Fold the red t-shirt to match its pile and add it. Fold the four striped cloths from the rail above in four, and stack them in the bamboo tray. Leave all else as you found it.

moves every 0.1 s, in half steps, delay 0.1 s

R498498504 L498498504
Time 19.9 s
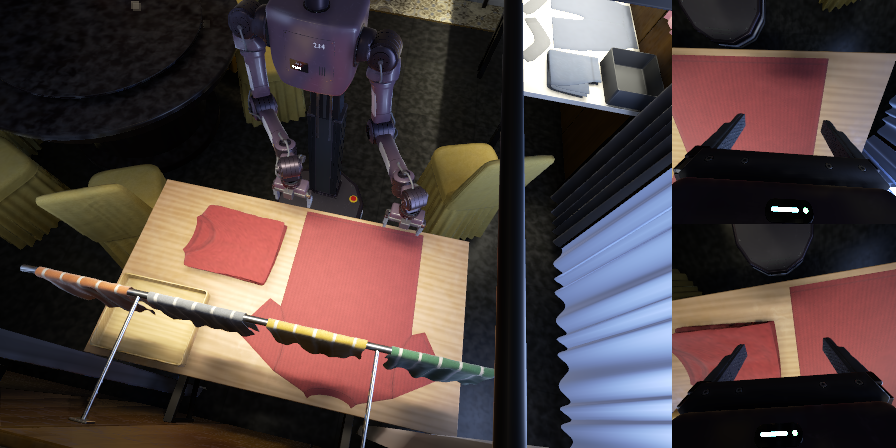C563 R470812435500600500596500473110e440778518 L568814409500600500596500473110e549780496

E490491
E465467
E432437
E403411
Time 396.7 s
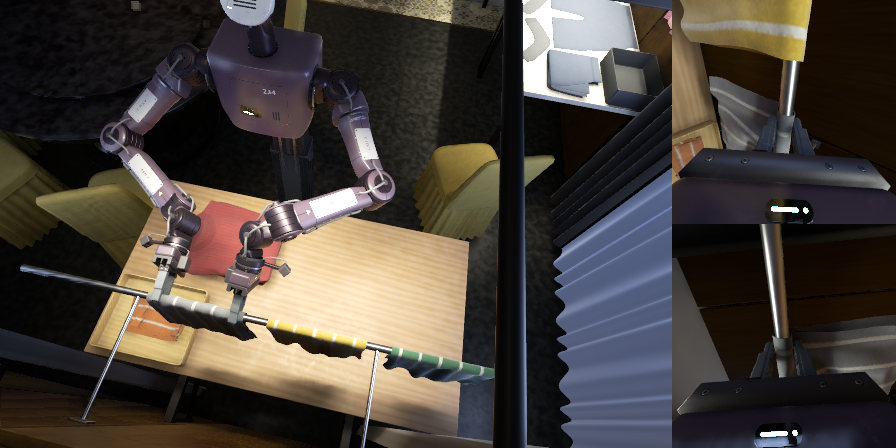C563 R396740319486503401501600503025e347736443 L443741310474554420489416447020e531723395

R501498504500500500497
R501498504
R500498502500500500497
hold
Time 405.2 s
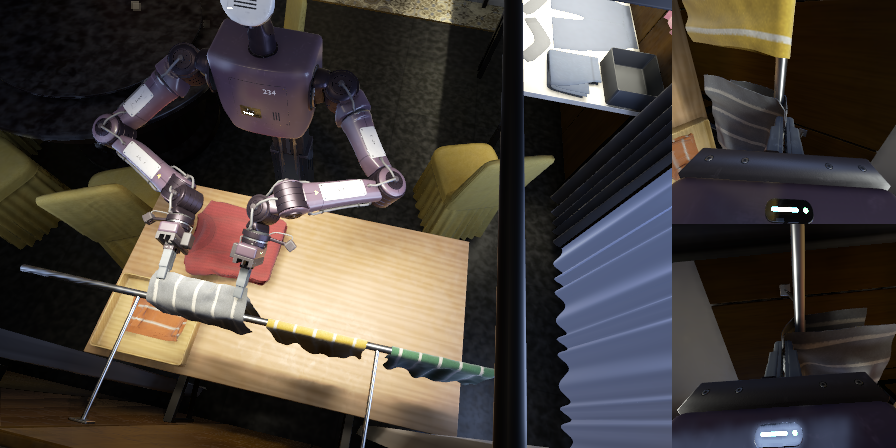C563 R399730333486507401501600506003e342733447 L446730323473542414492409459003e539724399

R508442541502500500500 L508442541478500504500e529482510
R506442542502500500500 L508440541478500504500e526480509
R509442543502500500500 L511440543478500504500e527482511
R509444545502500500500 L511442545480500504500e522484510
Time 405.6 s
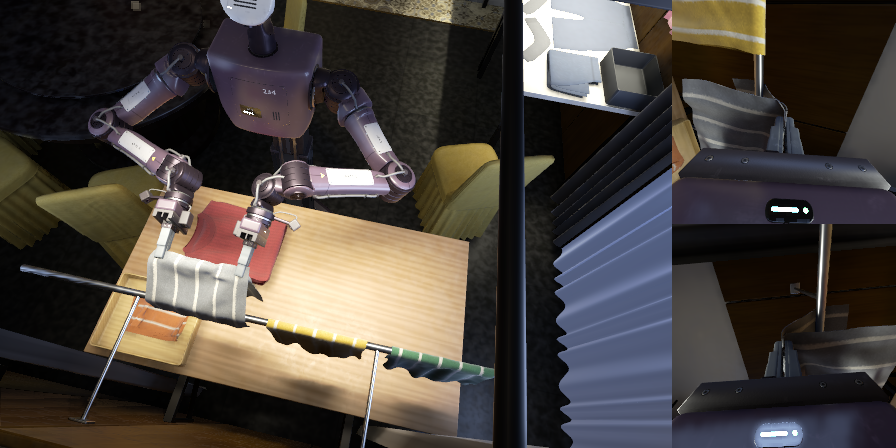C563 R400718342486508401501600508003e339731450 L448718331471527408495404474003e545721401

R510450549502500500500 L510450549482500504500
R511462553 L511458555486500503500
R512466557502500500500 L514464556488500502500
R511472555 L511470555488498502500
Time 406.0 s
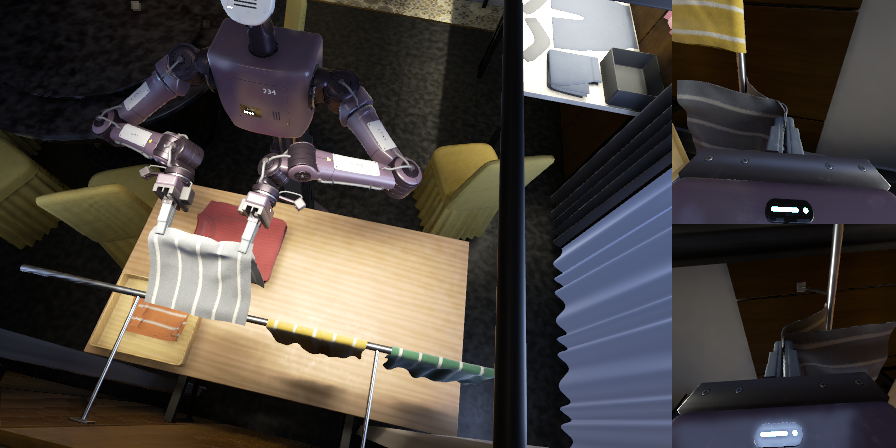C563 R403708353487510401501600510003e339735452 L451708342470515406497401486003e549719403

R510496549502502500500 L508494551494498501500
R508518541504502499500 L507518545502500500500
R508530537504500499500 L506528542504500499500
R510538537506500499500 L506534540506500499500
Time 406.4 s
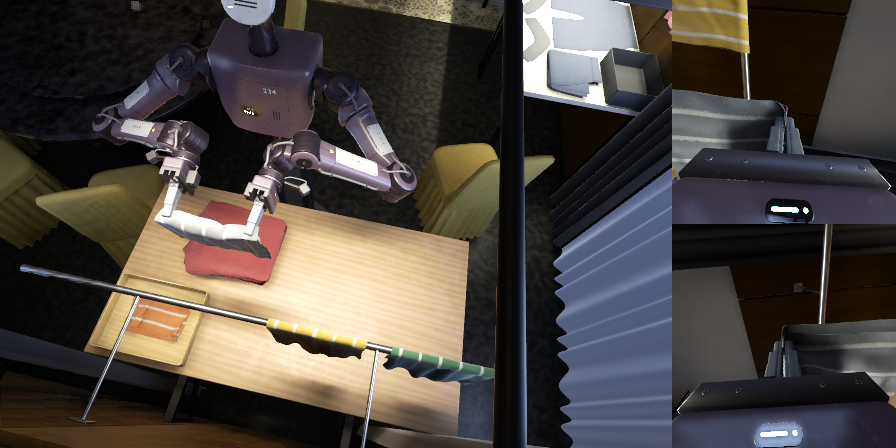C563 R405708363486512402502599512003e338736455 L453709352470512405498401488003e547728405

R506548529508500498500 L506546529508500498500
R506562519512500498500 L504558520510498498500
R505566513512500498500 L505560515512498498500e522470500
R505568513512500498500e491482508 L503564514511500496500e524454497
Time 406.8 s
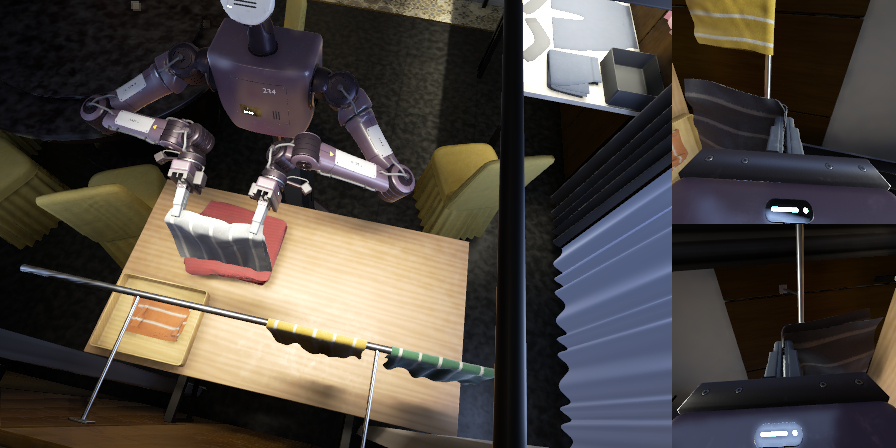C563 R406720368486519403503598518003e333728458 L454720358471519406497402481003e548734408

R503566514512500498500e495492505 L502564512511502496500e527446494
R505572513514498497500e496492501 L502566512514502497500e522446496
R504574509514500497500e498488498 L502568510514500499500
R502576508516500497500e501494494 L502572508514500497500e508432490
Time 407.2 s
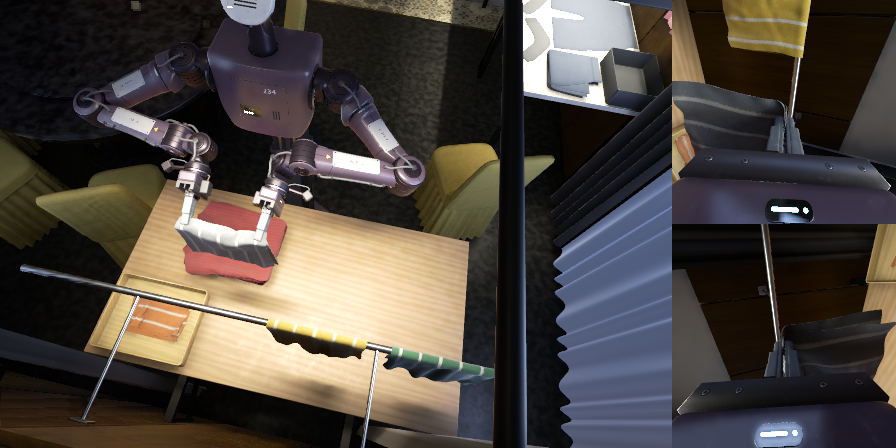C563 R406735370487527405505596527003e331722459 L454735360471528408494404473003e553723407

R501578506516500497500e503500495 L501576504516500497500e502434487
R501578506514500497500e505504493 L501576504516500497500e494446489
R501576504514500497500e505512493 L501576506516502497500e490458490
R501576506514500497500e505518497 L501576506516500497500e485472487
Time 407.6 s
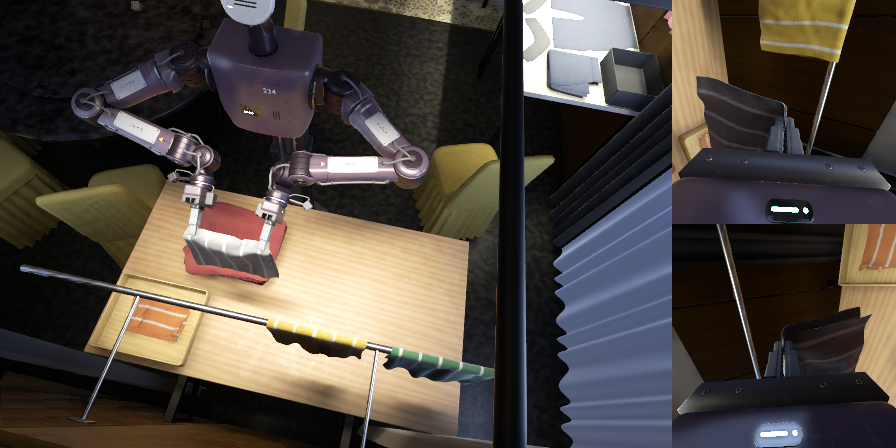C563 R406752370487538409507592538003e331720458 L454752360472538412493408463003e554710405

R502576508514500497500e506522499 L503576505513500495500e481478488
R502578508516500497500e508526500 L502574508513502495500e479488486
R501574506513500495500e509530502 L501574506516500497500e478500484
R502572508514500497500e509536506 L501570506514500497500e477504486
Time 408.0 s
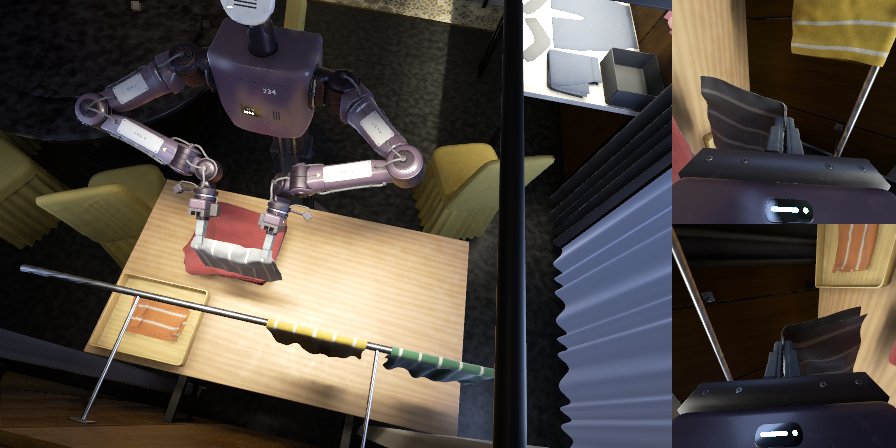C563 R406769370488548413510588547003e333723456 L454769361473548416490412453003e550704402

R502544508508500498500 L501542506508500498500
R501512504
L503500504
hold
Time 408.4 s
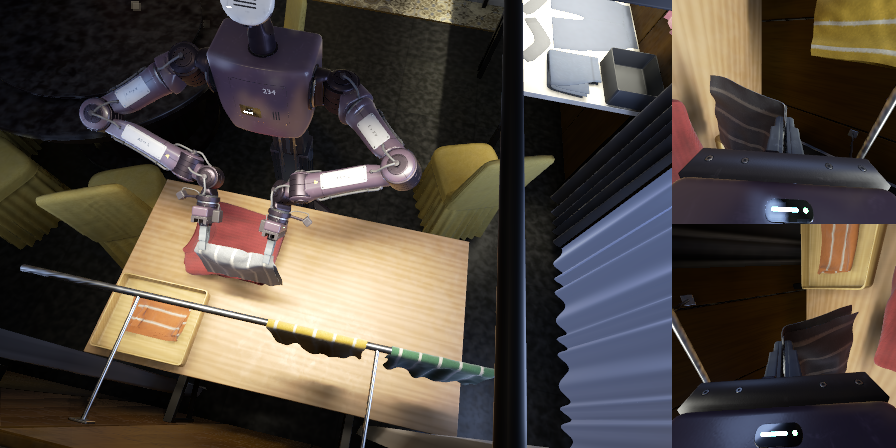C563 R406777371489553416511585552003e334726456 L455777361474552419489415448003e547705400

hold
hold
hold
hold
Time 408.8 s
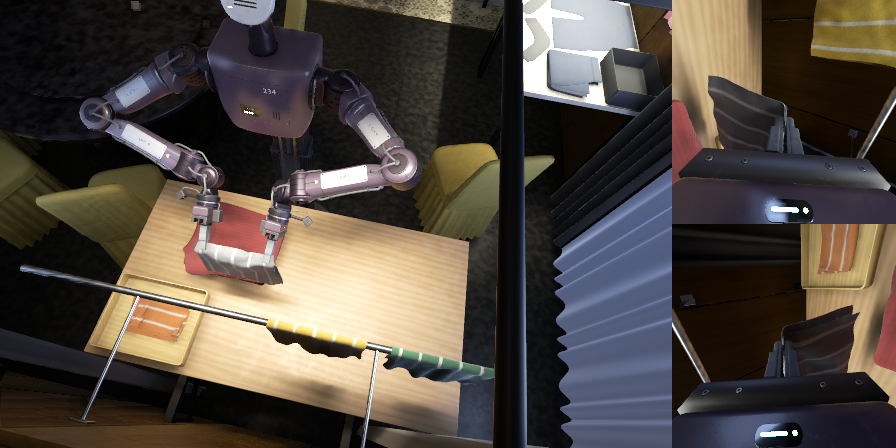C563 R406777371489553416511585552003e334726457 L455777361474552419489415448003e547705400

hold
hold
hold
hold
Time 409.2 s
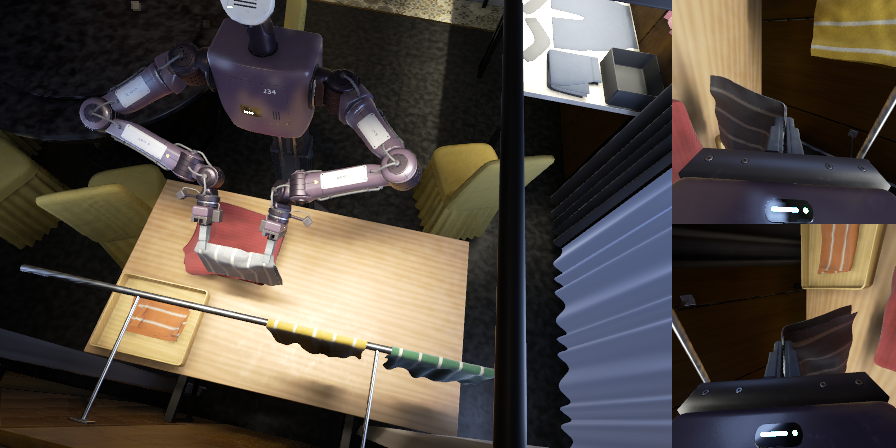C563 R406777371489553416511585552003e334726457 L455777361474552419489415448003e547705400

hold
B500503500
B501512500
B501523500
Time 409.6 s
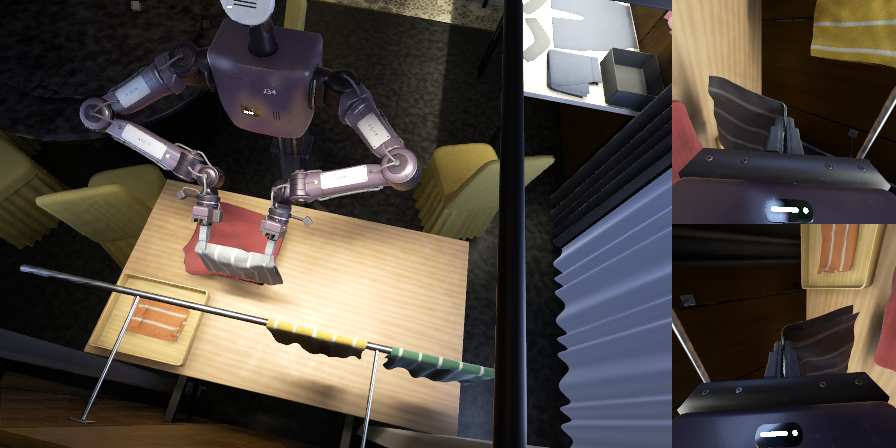C563 R407777371489553416511585552003e334726456 L455777361474552419489415449003e547705400

B501533500
B501541500
B502549500
R503500504 B502554500
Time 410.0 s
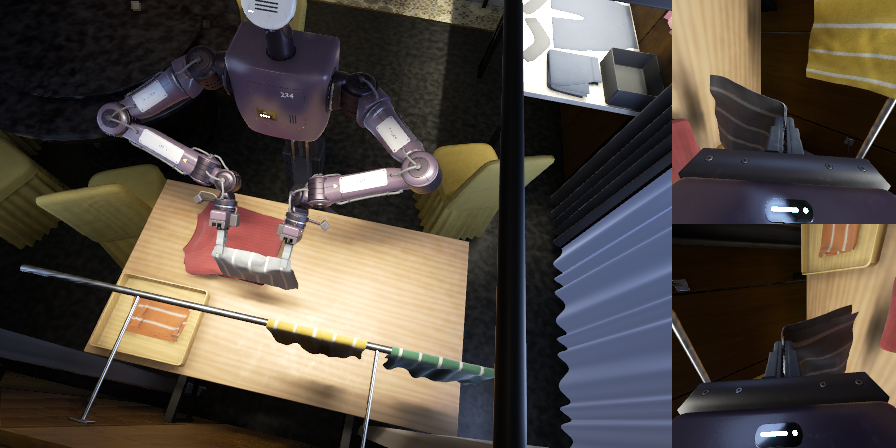C563 R423777367489553416511585552003e348727453 L471777357474552419489415448003e561704397

B502556499
B503557499
B503556500
B502553500
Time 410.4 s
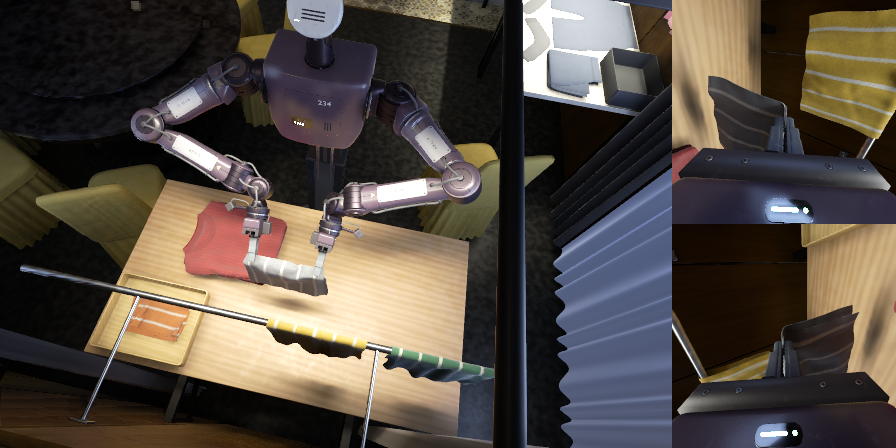C563 R447777361489553416511585551003e372726447 L496777351474552419489415448003e585705390

B501548500
B501541500
B501532500
B501523500
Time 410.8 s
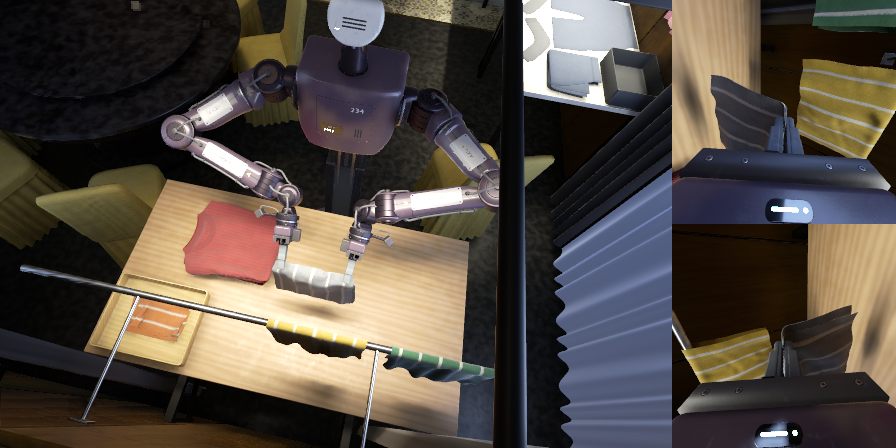C563 R468777356489553416511585552003e393726442 L516777346474552419490415448003e606705385

B501513500
hold
hold
hold
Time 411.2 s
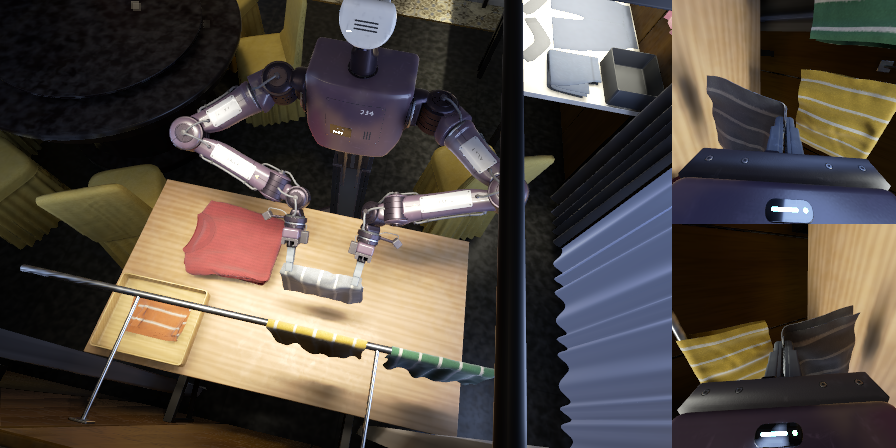C563 R472777355489553416511585552003e399726441 L520777345474552419489415448003e612705383

hold
hold
hold
hold
